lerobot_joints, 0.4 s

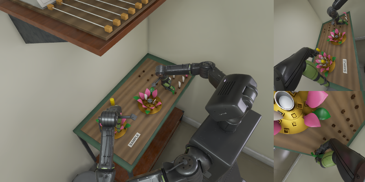R joints 70 37 -85 70 65 -99 33, 470 -321 81, -73 -29 -62, 68 -24 -69, 3, tips 15 36 124, 24 54 125, 7 54 125, -10 43 56, -22 41 51. L joints 67 57 -46 113 84 -80 5, 461 202 311, 0 0 -100, -70 72 0, 96, tips 15 12 123, 21 -106 124, 4 -106 125, -13 -107 122, -28 -104 102. Torso joints 477. Base. Camera 15 488 1192, 45 -44 -78, -73 -68 -4
{"right_j1.pos": 70.1, "right_j2.pos": 37.3, "right_j3.pos": -84.8, "right_j4.pos": 70.1, "right_j5.pos": 64.7, "right_j6.pos": -98.7, "right_j7.pos": 32.6, "right_grip.pos": 3, "right_thumb_x.pos": 15.1, "right_thumb_y.pos": 35.9, "right_thumb_z.pos": 124.0, "right_index_x.pos": 24.0, "right_index_y.pos": 53.5, "right_index_z.pos": 125.5, "right_middle_x.pos": 6.6, "right_middle_y.pos": 54.5, "right_middle_z.pos": 124.8, "right_ring_x.pos": -10.2, "right_ring_y.pos": 43.1, "right_ring_z.pos": 55.8, "right_little_x.pos": -21.9, "right_little_y.pos": 41.5, "right_little_z.pos": 51.1, "left_j1.pos": 66.7, "left_j2.pos": 56.8, "left_j3.pos": -45.7, "left_j4.pos": 113.4, "left_j5.pos": 84.3, "left_j6.pos": -80.4, "left_j7.pos": 4.7, "left_grip.pos": 100, "left_thumb_x.pos": 15.1, "left_thumb_y.pos": 12.0, "left_thumb_z.pos": 123.1, "left_index_x.pos": 21.1, "left_index_y.pos": -105.6, "left_index_z.pos": 124.2, "left_middle_x.pos": 4.0, "left_middle_y.pos": -106.2, "left_middle_z.pos": 125.3, "left_ring_x.pos": -12.5, "left_ring_y.pos": -106.9, "left_ring_z.pos": 121.5, "left_little_x.pos": -28.1, "left_little_y.pos": -104.4, "left_little_z.pos": 102.2, "t1.pos": 476.6, "forward.pos": 0.0, "left.pos": 0.0, "turn_left.pos": 0.0}

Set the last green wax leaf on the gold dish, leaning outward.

{"right_j1.pos": 69.5, "right_j2.pos": 35.0, "right_j3.pos": -82.4, "right_j4.pos": 64.5, "right_j5.pos": 68.9, "right_j6.pos": -101.8, "right_j7.pos": 46.3, "right_grip.pos": 0, "right_thumb_x.pos": 16.3, "right_thumb_y.pos": 49.7, "right_thumb_z.pos": 119.5, "right_index_x.pos": 21.9, "right_index_y.pos": 46.3, "right_index_z.pos": 122.7, "right_middle_x.pos": 5.7, "right_middle_y.pos": 48.8, "right_middle_z.pos": 122.1, "right_ring_x.pos": -10.5, "right_ring_y.pos": 42.7, "right_ring_z.pos": 55.9, "right_little_x.pos": -21.1, "right_little_y.pos": 40.6, "right_little_z.pos": 51.9, "left_j1.pos": 66.6, "left_j2.pos": 56.9, "left_j3.pos": -45.7, "left_j4.pos": 113.4, "left_j5.pos": 84.2, "left_j6.pos": -80.2, "left_j7.pos": 4.7, "left_grip.pos": 100, "left_thumb_x.pos": 15.0, "left_thumb_y.pos": 11.9, "left_thumb_z.pos": 123.1, "left_index_x.pos": 21.1, "left_index_y.pos": -105.6, "left_index_z.pos": 124.2, "left_middle_x.pos": 4.0, "left_middle_y.pos": -106.2, "left_middle_z.pos": 125.3, "left_ring_x.pos": -12.6, "left_ring_y.pos": -106.9, "left_ring_z.pos": 121.5, "left_little_x.pos": -28.2, "left_little_y.pos": -104.3, "left_little_z.pos": 102.2, "t1.pos": 477.5, "forward.pos": 0.1, "left.pos": -0.2, "turn_left.pos": 0.0}
